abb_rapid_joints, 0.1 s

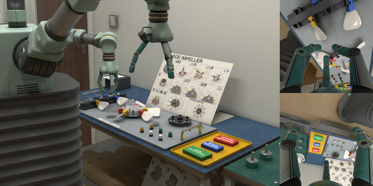R joints -17 132 25 111 -79 94 95, 389 -347 342, 0 0 -100, 0 100 0, 142, tips 0 -82 147, 71 41 147, -71 41 147. L joints 88 51 -93 110 -123 103 51, 464 250 115, -1 -3 -100, 92 40 -2, 33, tips 0 26 147, 20 -12 147, -21 -12 147. Torso joints 356. Base. Camera -177 -1342 584, 43 86 -27, 89 -45 0
T_ROB_R: MoveAbsJ [-16.6,132.5,24.7,111.2,-79.0,93.5,94.8], vmax, fine, tool0;
T_ROB_R: g_MoveTo 142.1;
T_ROB_R: Set_thumb [0.0,-81.8,146.7];
T_ROB_R: Set_index [70.7,40.8,146.7];
T_ROB_R: Set_middle [-70.7,40.8,146.7];
T_ROB_L: MoveAbsJ [88.5,50.6,-93.0,109.7,-123.1,102.9,50.6], vmax, fine, tool0;
T_ROB_L: g_MoveTo 33.3;
T_ROB_L: Set_thumb [0.0,25.9,146.9];
T_ROB_L: Set_index [20.5,-12.0,146.9];
T_ROB_L: Set_middle [-21.0,-12.2,146.9];
Set_torso [355.7];
Set_base [0.0,0.0,0.0];

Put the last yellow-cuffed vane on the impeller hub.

T_ROB_L: MoveAbsJ [87.2,57.1,-92.4,113.1,-123.3,102.3,53.4], vmax, fine, tool0;
T_ROB_L: g_MoveTo 24.4;
T_ROB_L: Set_thumb [0.0,21.9,146.9];
T_ROB_L: Set_index [19.5,-11.0,146.9];
T_ROB_L: Set_middle [-19.0,-11.2,146.9];
